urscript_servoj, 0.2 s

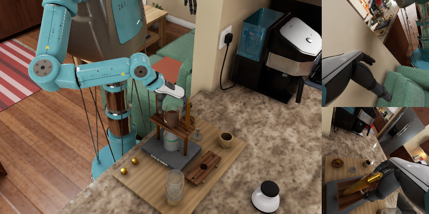R joints 20 57 -29 110 53 -59 9, 442 -298 228, 0 -1 -100, 90 43 0, 67, tips 15 5 125, 22 87 126, 3 87 126. L joints 71 115 -106 105 136 -47 -92, 200 510 243, 0 0 -100, -64 77 0, 96, tips 15 12 123, 21 -106 124, 4 -106 125. Torso joints 581. Base. Camera 738 -1031 938, -32 68 -66, 91 42 -1
servoj([0.3489, 0.9886, -0.5000, 1.9273, 0.9252, -1.0357, 0.1523]) # right
rq_move(77) # right
set_thumb([0.015, 0.005, 0.125]) # right
set_index([0.022, 0.087, 0.126]) # right
set_middle([0.003, 0.087, 0.126]) # right
servoj([1.2374, 2.0032, -1.8414, 1.8261, 2.3804, -0.8122, -1.5980]) # left
rq_move(0) # left
set_thumb([0.015, 0.012, 0.123]) # left
set_index([0.021, -0.106, 0.124]) # left
set_middle([0.004, -0.106, 0.125]) # left
set_torso([0.581])
set_base([0.000, 0.000, 0.0000])

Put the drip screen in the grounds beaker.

servoj([0.3503, 0.9896, -0.4994, 1.9289, 0.9266, -1.0381, 0.1531]) # right
rq_move(71) # right
set_index([0.021, 0.089, 0.125]) # right
set_middle([0.004, 0.089, 0.126]) # right
set_base([0.000, 0.000, 0.0005])
